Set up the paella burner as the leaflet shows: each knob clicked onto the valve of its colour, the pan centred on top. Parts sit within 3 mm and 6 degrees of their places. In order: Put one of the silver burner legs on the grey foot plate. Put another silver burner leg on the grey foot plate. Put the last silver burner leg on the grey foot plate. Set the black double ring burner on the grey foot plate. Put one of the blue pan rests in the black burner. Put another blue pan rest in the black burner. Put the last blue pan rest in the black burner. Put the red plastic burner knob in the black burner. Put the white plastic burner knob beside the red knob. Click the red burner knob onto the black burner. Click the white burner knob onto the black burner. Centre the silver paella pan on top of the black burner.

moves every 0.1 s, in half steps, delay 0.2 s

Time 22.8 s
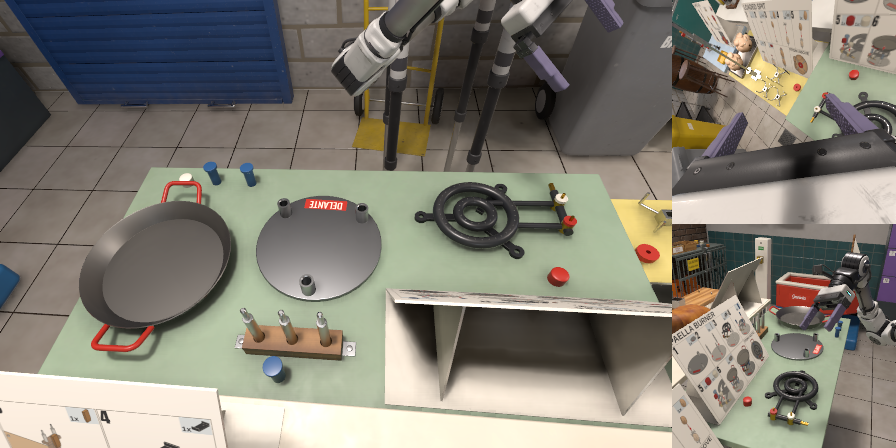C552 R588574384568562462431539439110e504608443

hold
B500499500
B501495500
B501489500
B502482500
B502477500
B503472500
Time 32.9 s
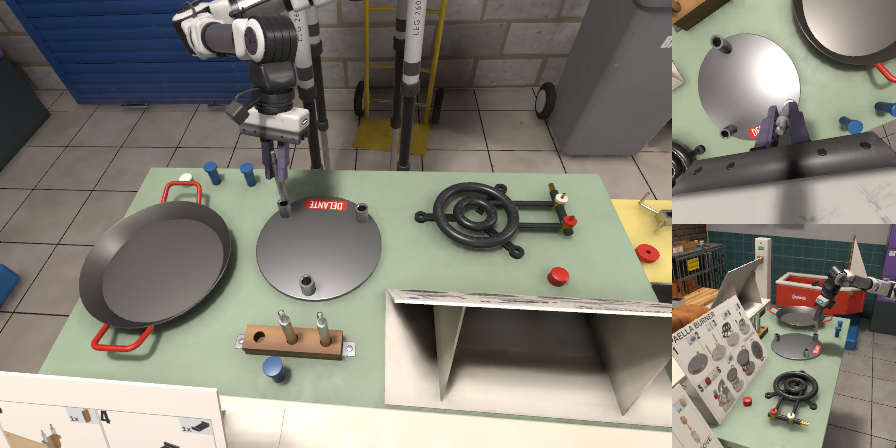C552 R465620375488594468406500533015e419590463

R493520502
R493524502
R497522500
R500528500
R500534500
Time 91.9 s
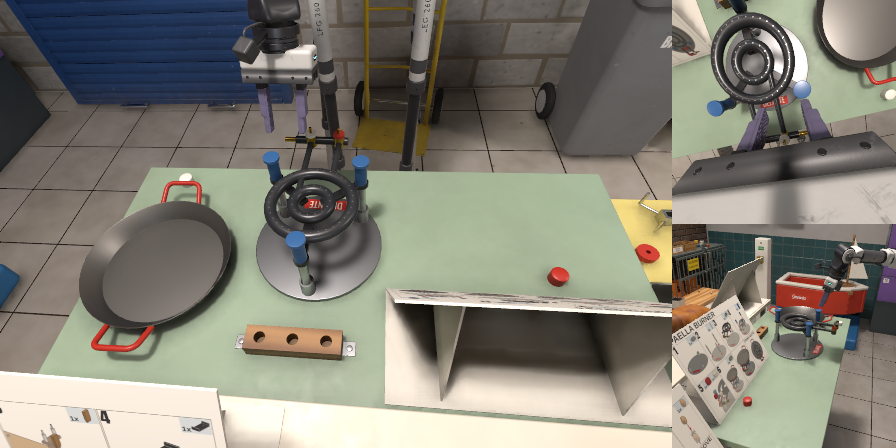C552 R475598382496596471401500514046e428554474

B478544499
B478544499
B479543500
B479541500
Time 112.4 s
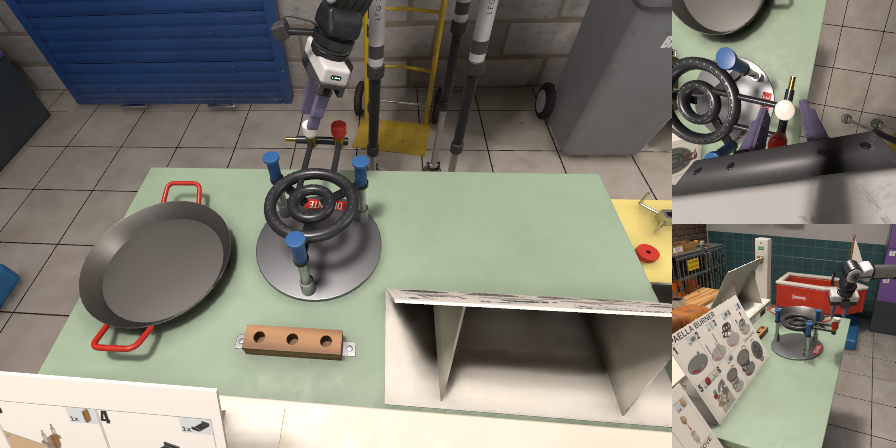C552 R480605400464592488471501596042e472554492

R466518522481486473500
R466518522481486473534
R466516522481484473500
R468516523481484473500
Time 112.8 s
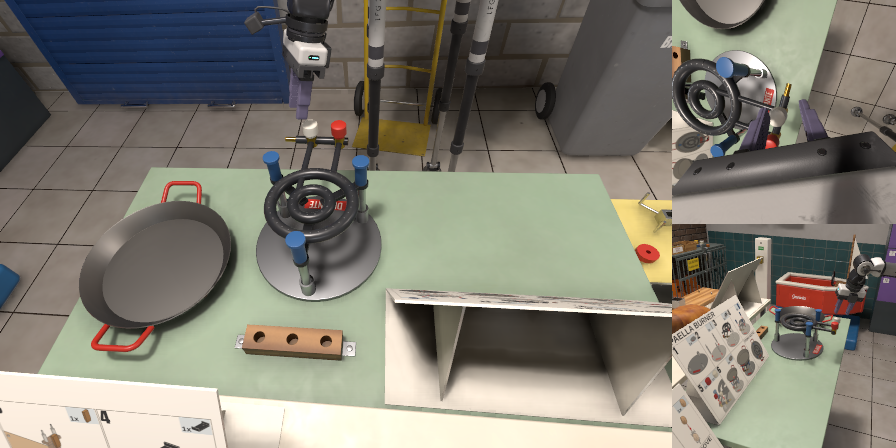C552 R474605404483595474464519591042e470565510

R468516523478486474500
R468516523476486475500
R467514524476486475500
R468512523476486475500
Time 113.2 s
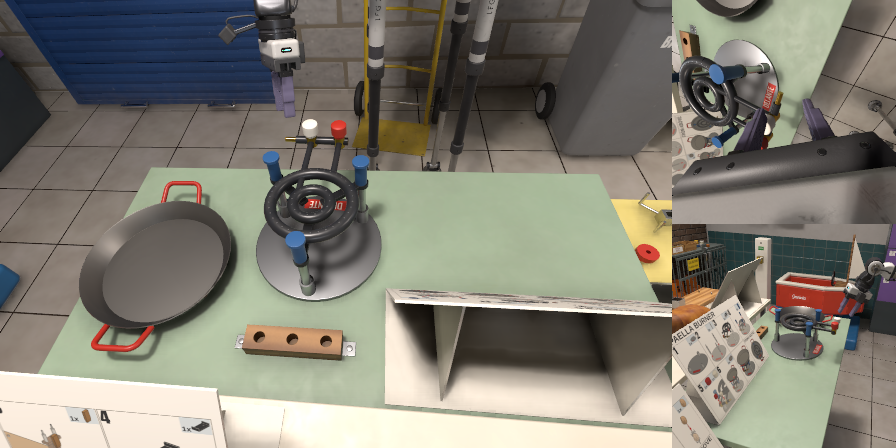C552 R468608408501592461460536584059e470575519

R470514524476488475500
R475512524475488477500
R495508525475488477500
R517502520475486477500
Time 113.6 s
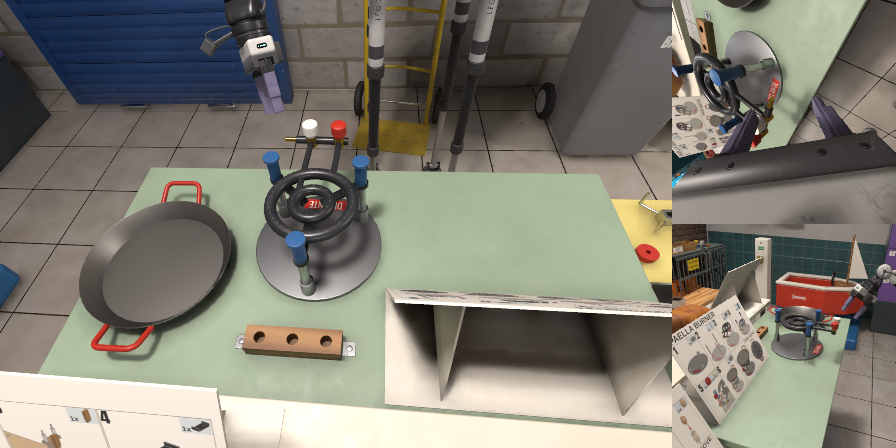C552 R462610413521583448460556573076e473588526

R537502502475488477500
R546506486474488478500
R550508474474488478500
R550506471474488478500
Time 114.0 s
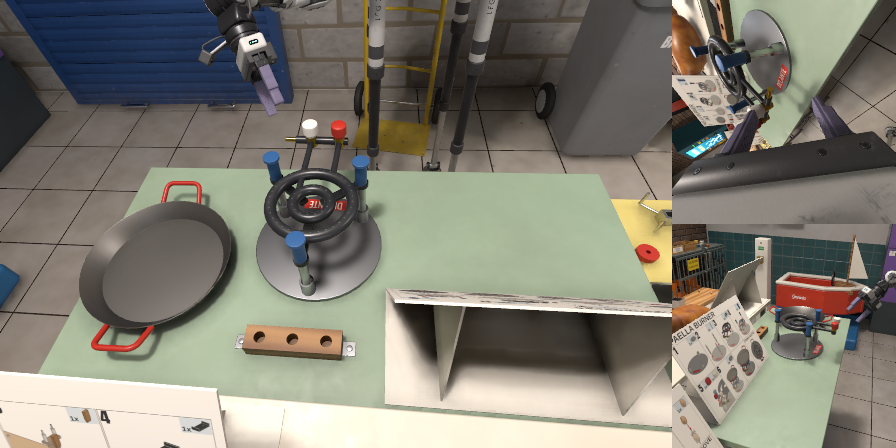C552 R465611416540566436466576556076e479604530

R550506471474490478500
R549506473471490479500
R549506473471492479500
R547506472471492479500
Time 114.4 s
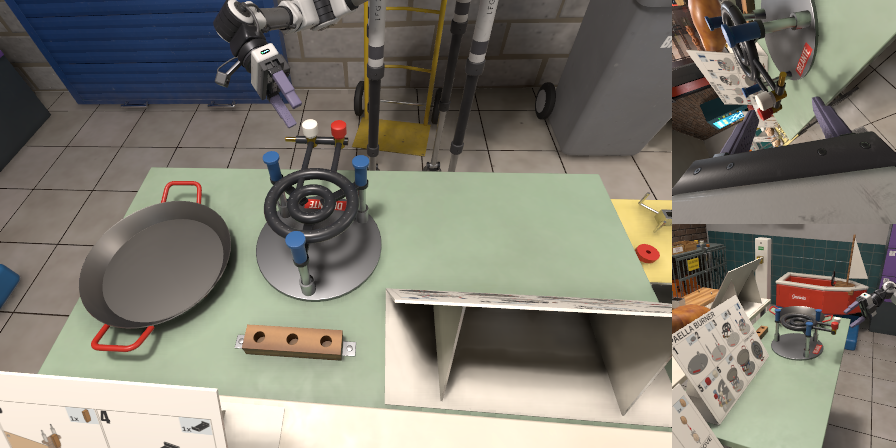C552 R473612411553549430474587541076e483613528

R549506473471492479500
R546504473471492479500
R545504475473494480500
R541504479476494482500
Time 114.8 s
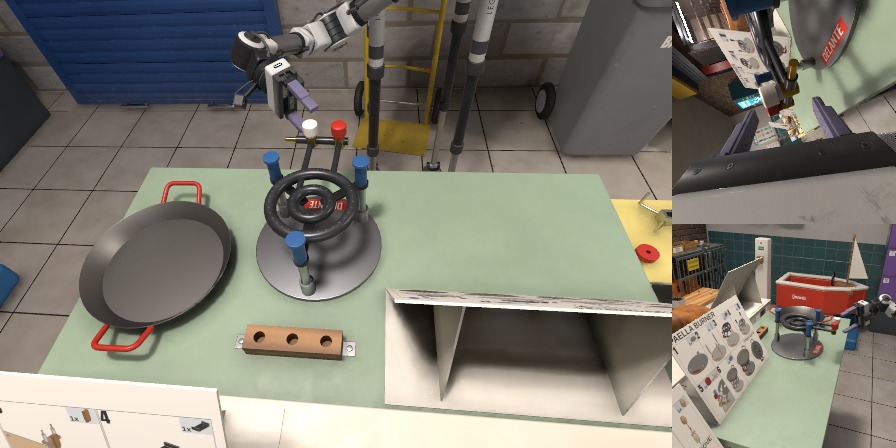C552 R483614406562525426486597521076e490627523

R531504484480496486500
R522502489485498490500
R511502493
hold
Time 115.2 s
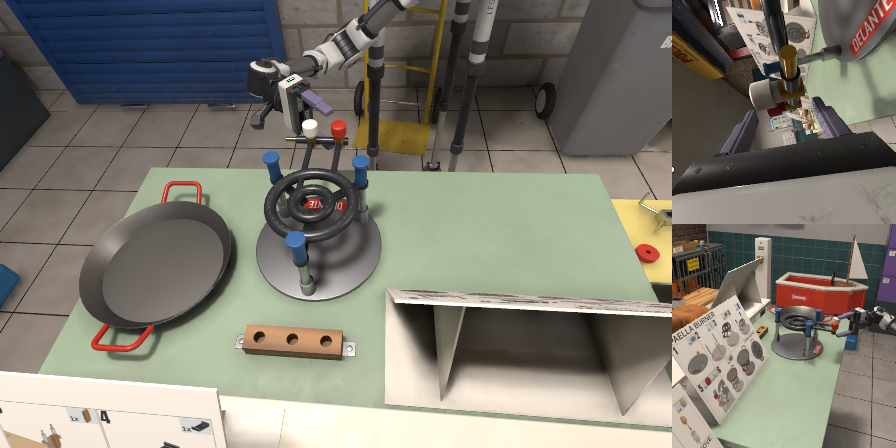C552 R491614402567504426498600503076e498637518

R500500500500500500500
R500500500
hold
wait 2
R509498489
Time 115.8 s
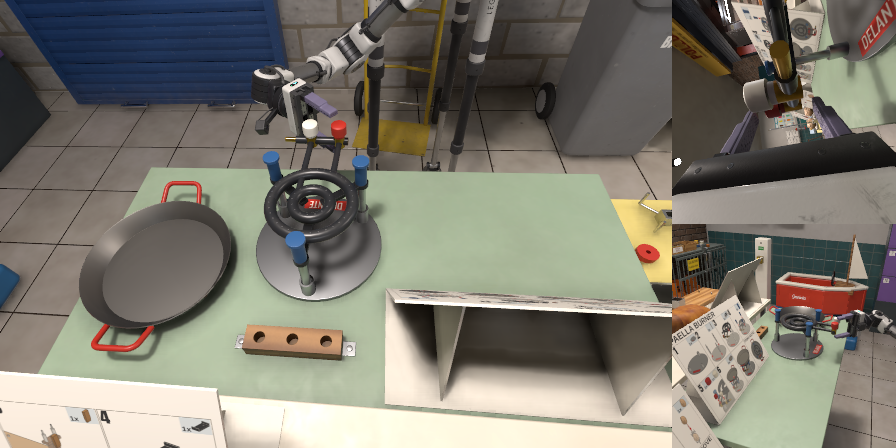C552 R492615401567500426500600500076e500639517

R519498480500500500460
R525500474500500500460
R522500477500500500460
R514500483500500500460
R508500494500500500460
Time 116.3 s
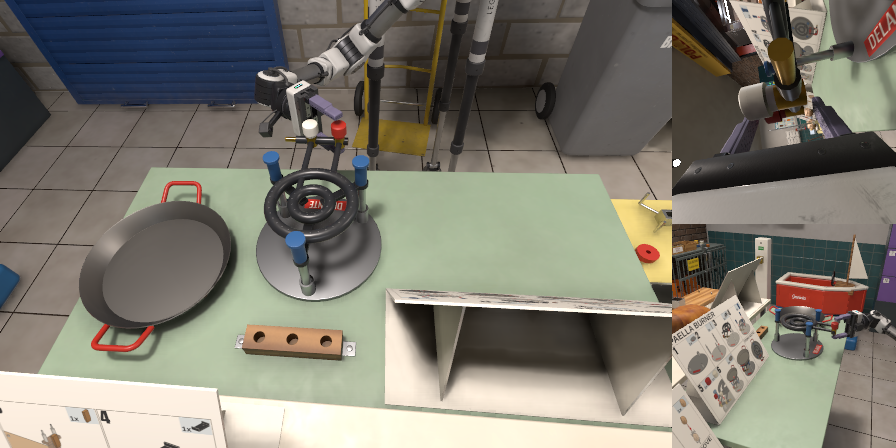C552 R495614397567500426500600500072e500639516

R501500498500500500460
R500498500500500500460
R500498500500500500460
hold
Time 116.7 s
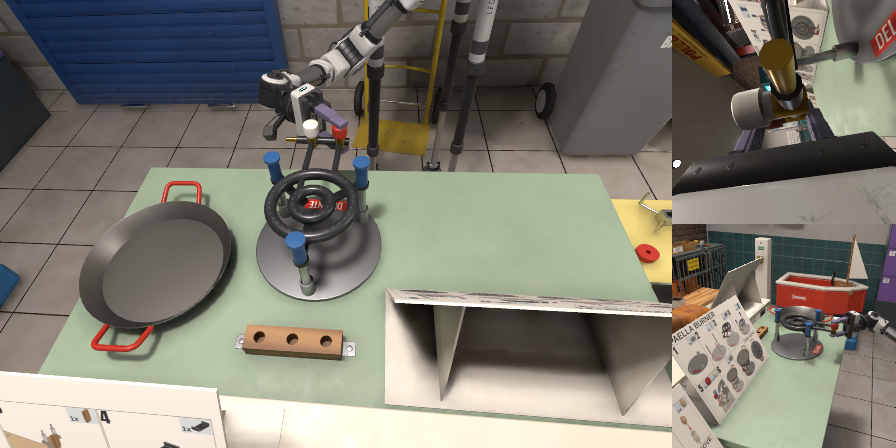C552 R497614396567500426500600500051e500639515

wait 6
R500498500500500500513
hold
hold
hold
hold
hold
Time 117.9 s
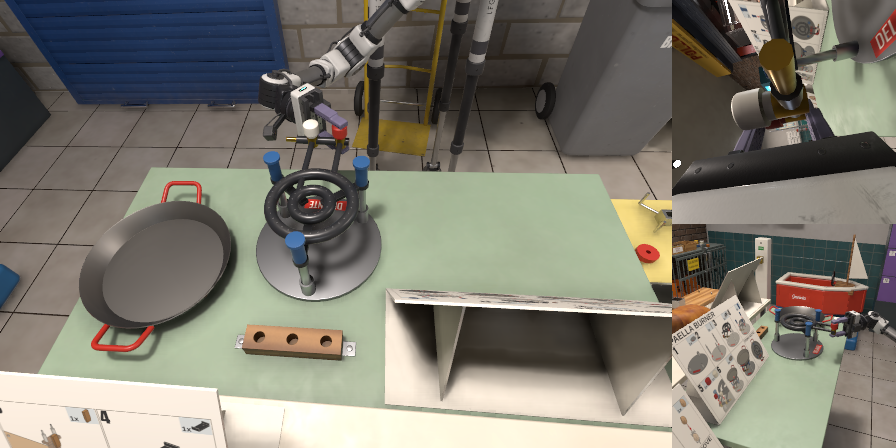C552 R497614396567499426501600500057e500639515

hold
R500502500
hold
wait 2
R482500503
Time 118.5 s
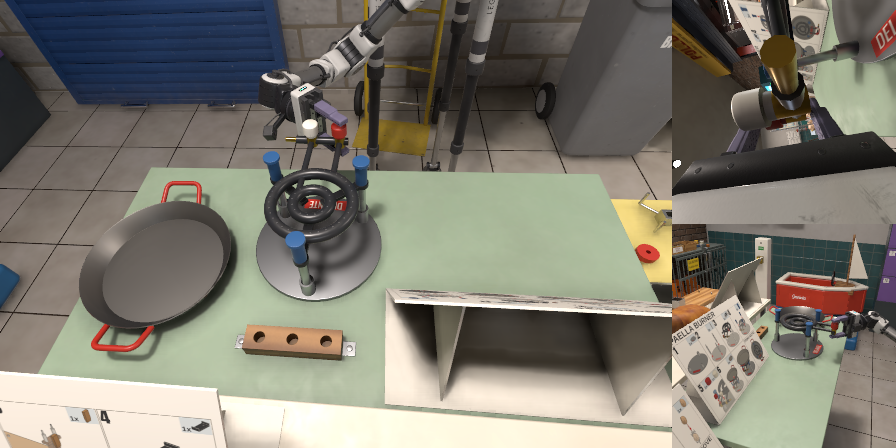C552 R497614395567500426500600500064e500639515

R463500503
R451500506
R451500506502498501460
R452500507500500500460
R459500505500500500460
